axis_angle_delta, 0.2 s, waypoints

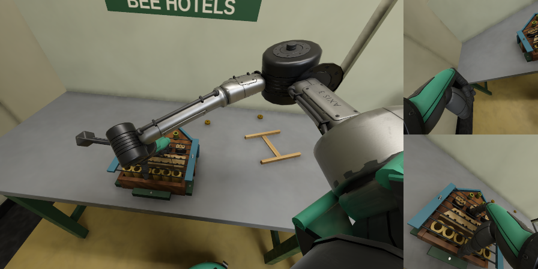R 451 -66 101, 5 3 -100, 82 -57 3, 96, tips 14 -9 124, 24 102 126, 6 102 126, -10 42 58, -22 41 53. L 409 337 272, 0 0 -100, -99 16 0, 0, tips 22 -44 80, 17 -48 125, 6 -43 74, -10 -41 66, -22 -39 60. Base. Head -28 39. Camera 116 -41 511, 62 -37 -69, -47 -88 4

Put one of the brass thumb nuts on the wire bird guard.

right position: 0.2 -1.1 2.2; gripper: 9.0; thumb: 0.1 0.6 0.1; index: 0.0 -0.3 0.0; middle: 0.0 -0.5 0.0; ring: 0.0 -0.1 0.8; little: 0.1 -0.1 0.6
left thumb: 0.0 0.0 0.0; index: 0.0 0.0 0.0; middle: 0.0 0.0 0.1; ring: 0.0 0.0 0.0; little: 0.0 0.0 0.1
base: 0.0 0.0 0.0
head: 0.1 0.0
